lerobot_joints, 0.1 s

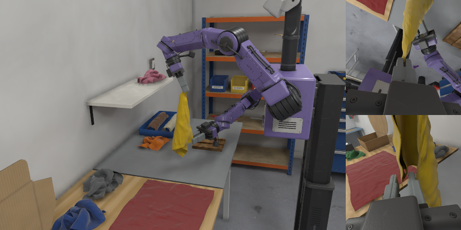R joints 37 44 103 120 -31 22 -113, 452 50 162, 57 80 -18, 81 -58 0, 20. L joints 143 -8 25 64 45 -127 85, 479 55 410, -40 4 -91, 20 -97 -13, 2. Torso joints 806. Base. Camera 148 1323 732, 28 -90 -32, -96 -29 -3
{"right_j1.pos": 37.1, "right_j2.pos": 44.2, "right_j3.pos": 102.9, "right_j4.pos": 119.6, "right_j5.pos": -30.6, "right_j6.pos": 21.9, "right_j7.pos": -112.7, "right_grip.pos": 21, "left_j1.pos": 143.4, "left_j2.pos": -8.2, "left_j3.pos": 25.3, "left_j4.pos": 64.2, "left_j5.pos": 44.7, "left_j6.pos": -127.2, "left_j7.pos": 85.2, "left_grip.pos": 3, "t1.pos": 805.6, "forward.pos": 0.0, "left.pos": 0.0, "turn_left.pos": 0.0}

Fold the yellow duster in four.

{"right_j1.pos": 37.4, "right_j2.pos": 44.0, "right_j3.pos": 102.8, "right_j4.pos": 119.3, "right_j5.pos": -30.4, "right_j6.pos": 21.9, "right_j7.pos": -112.7, "right_grip.pos": 21, "left_j1.pos": 143.4, "left_j2.pos": -8.2, "left_j3.pos": 25.3, "left_j4.pos": 64.1, "left_j5.pos": 44.8, "left_j6.pos": -127.2, "left_j7.pos": 85.2, "left_grip.pos": 3, "t1.pos": 805.6, "forward.pos": -0.1, "left.pos": 0.0, "turn_left.pos": 0.0}
